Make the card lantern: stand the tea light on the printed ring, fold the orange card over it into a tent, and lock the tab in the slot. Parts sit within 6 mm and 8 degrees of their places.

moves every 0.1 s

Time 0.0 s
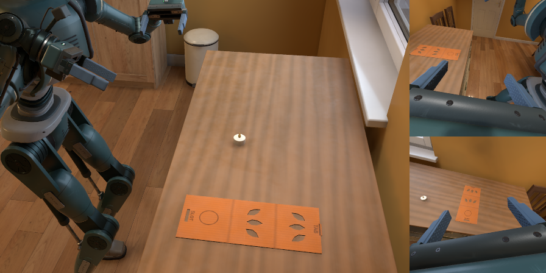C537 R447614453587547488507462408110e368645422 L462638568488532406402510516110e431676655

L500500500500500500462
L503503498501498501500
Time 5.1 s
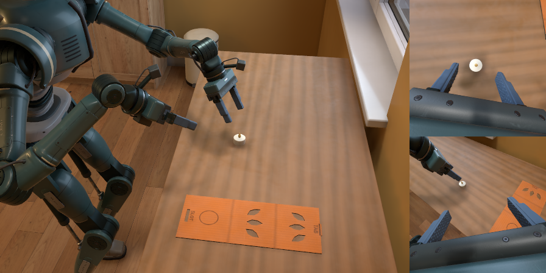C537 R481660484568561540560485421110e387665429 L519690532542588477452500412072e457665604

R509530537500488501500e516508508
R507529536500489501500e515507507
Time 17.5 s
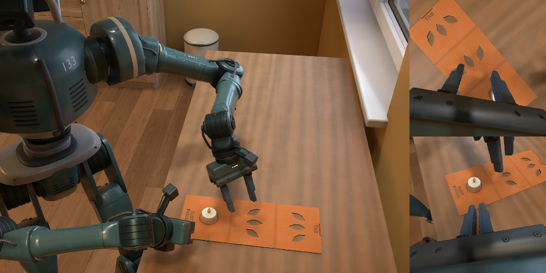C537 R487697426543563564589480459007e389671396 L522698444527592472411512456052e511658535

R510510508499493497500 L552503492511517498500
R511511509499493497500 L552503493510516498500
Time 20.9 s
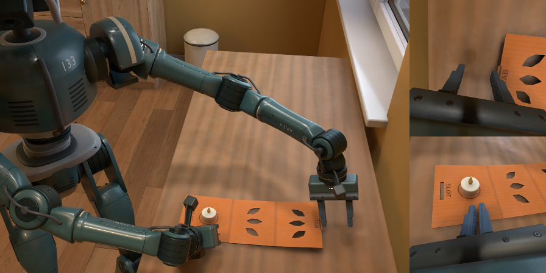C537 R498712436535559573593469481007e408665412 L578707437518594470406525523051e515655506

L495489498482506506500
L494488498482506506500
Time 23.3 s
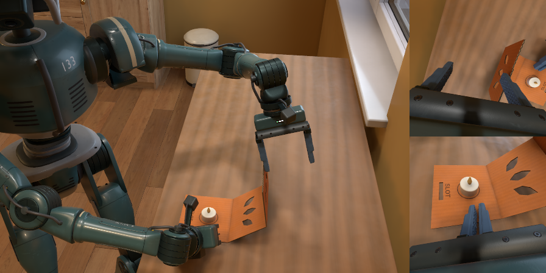C537 R499712436535559573593468481006e408666412 L543665446525591467404526500096e516645532

L455505505505500503500
L456510504504501504500
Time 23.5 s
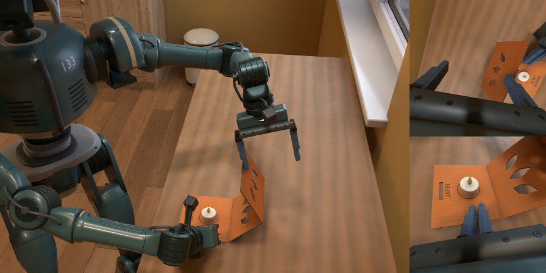C537 R498712436535559573593468481006e408666412 L533666447524592470403525501108e516645532

L457514503503502505500
L459518503501503505500
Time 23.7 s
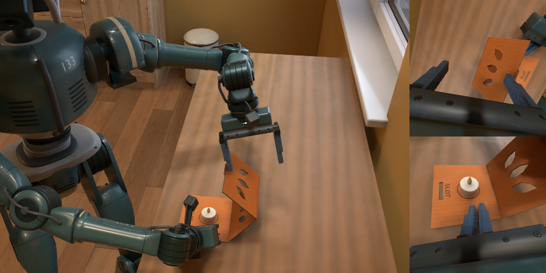C537 R498712436535559573593468481006e408666412 L524668448521594472403522503108e516646533

L461523503501503505500
L464527503501502503500
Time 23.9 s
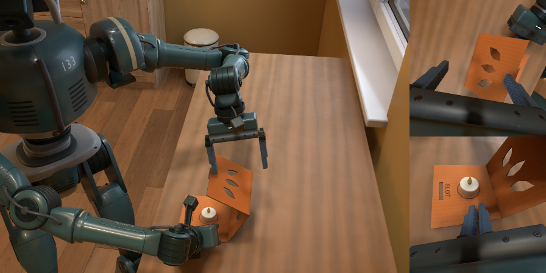C537 R498712436535559573593468481006e408666412 L515673449517594472402519505108e515647534

L467530503500502499500
L471531502500502495500
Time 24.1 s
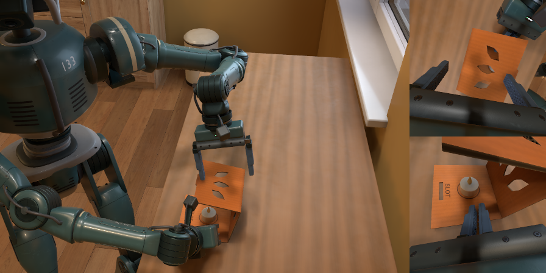C537 R498712436535559573593468481006e408666412 L508679449517594472402520506108e514649535

L478529502500502491500
L484526501499501488500
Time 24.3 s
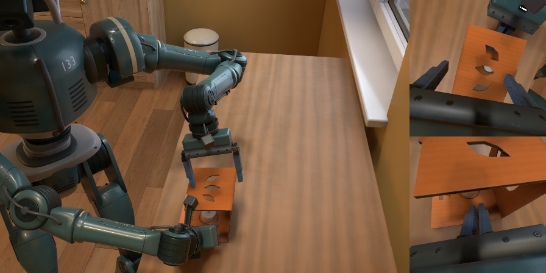C537 R498712436535559573593468481006e408666412 L502685450523593471404526507108e513651535

L490521501498501487500
L494516500498501488500
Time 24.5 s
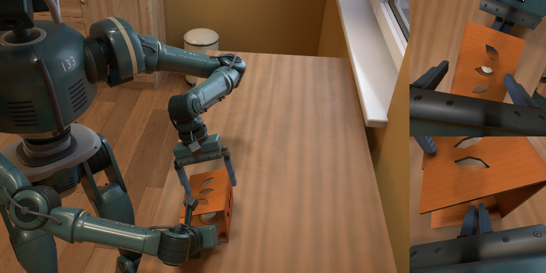C537 R498712436535559573593468481006e408666412 L500690450531590470407535507108e513654534

L498509500499500493500
L500504500
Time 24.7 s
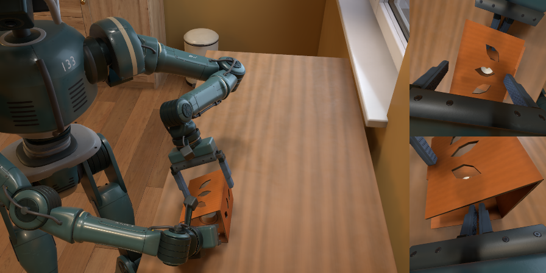C537 R498712436535559573593468481006e408666412 L499692450537588469409541507108e512656533

hold
hold
hold
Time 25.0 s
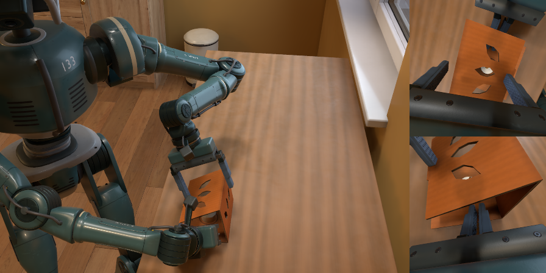C537 R498712436535559573593468481006e408666412 L499692450537588469409541507108e512656533

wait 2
L502502500
hold
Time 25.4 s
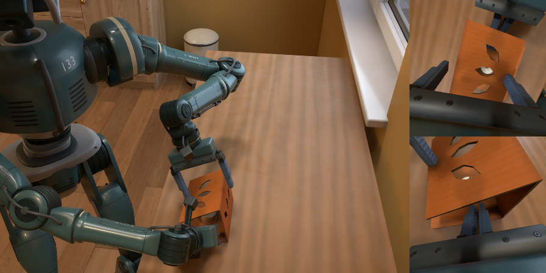C537 R498712436535559573593468481006e408666412 L499692450537588469409541507108e512656534

hold
hold
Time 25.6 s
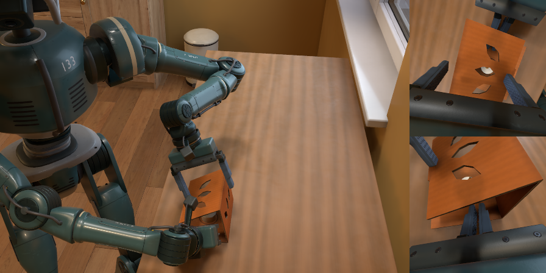C537 R498712436535559573593468481006e408666412 L499692450537588469409541507108e512656534

L502507500501500500473
L502513500
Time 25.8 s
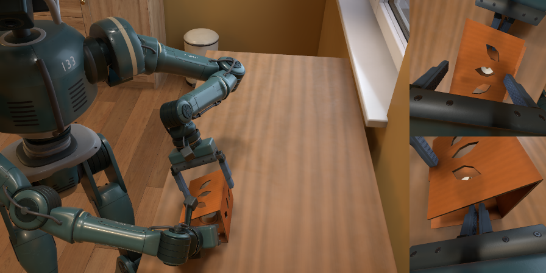C537 R498712436535559573593468481006e408666412 L499693450537588469409540507104e512656534

L498519500
L495521500
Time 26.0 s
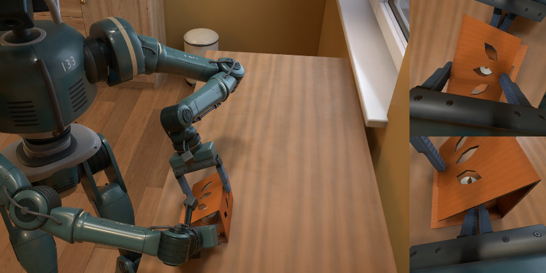C537 R498712436535559573593468481006e408666412 L499696450537588469409541507086e511658534

L494520500
L497516500
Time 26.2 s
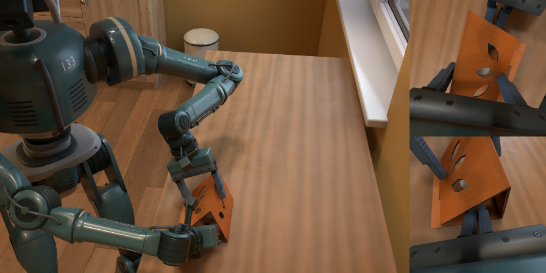C537 R498712436535559573593468481006e408666412 L497701450537588469409541507081e510660534

L498511500
L498507500
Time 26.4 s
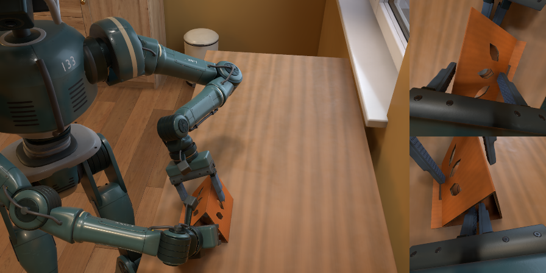C537 R498712436535559573593468481006e408666412 L497703450537588469409540507081e510661534

L498504499
L499504499
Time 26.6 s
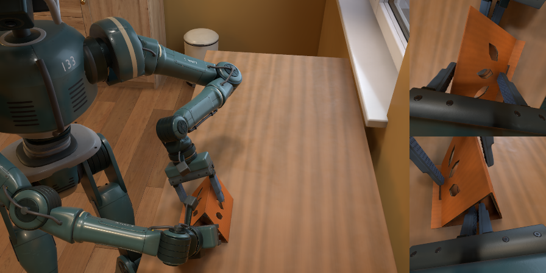C537 R498712436535559573593468481006e408666412 L496704450537588469409541507081e510661534

L500504500
L500504500
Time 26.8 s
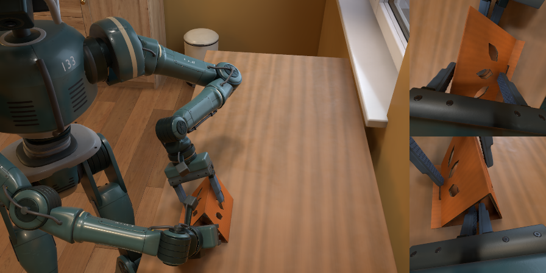C537 R498712436535559573593468481006e408666412 L496704450537588469409541507081e510661534

L500504500
hold
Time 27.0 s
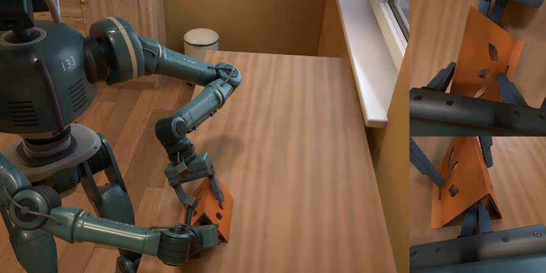C537 R498712436536559573593468481006e408666412 L496704450537587469409541507081e509661534

hold
R498507499498500501500 L500502500500500501529
R497503499498499501500 L500500500
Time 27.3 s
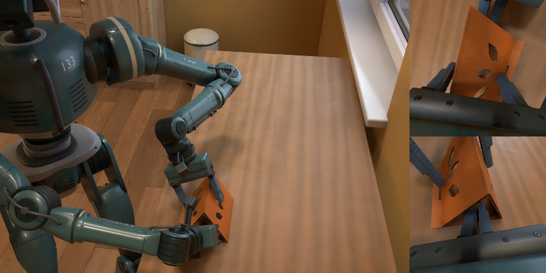C537 R498712436535559573593468481006e408666412 L496704451537588469409541507084e509662534

R497499499 L501492500
R497495498499500501500 L501482499
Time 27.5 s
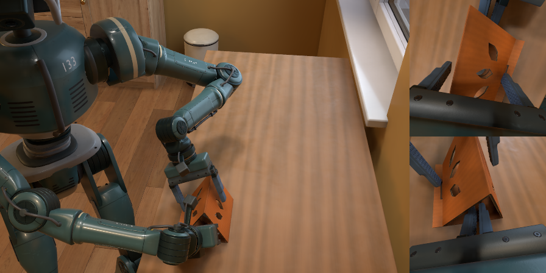C537 R498712436534560572593468482007e407666411 L496703451537588469409540507102e510661534

R495493492500503501500 L500473499
R493493485500506500500 L501466500
